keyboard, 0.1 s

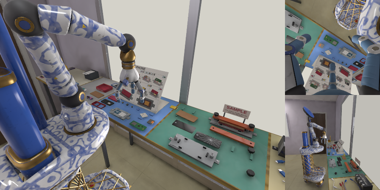R -65 354 631, 1 100 -1, -82 1 58, 106, tips 0 -64 147, 51 30 147, -52 30 147. Base. Camera 623, -1 48 88, 100 3 0

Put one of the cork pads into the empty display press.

> a6 f4 w22 x17 thumb 0 3 0 index -3 -2 0 middle 3 -2 0
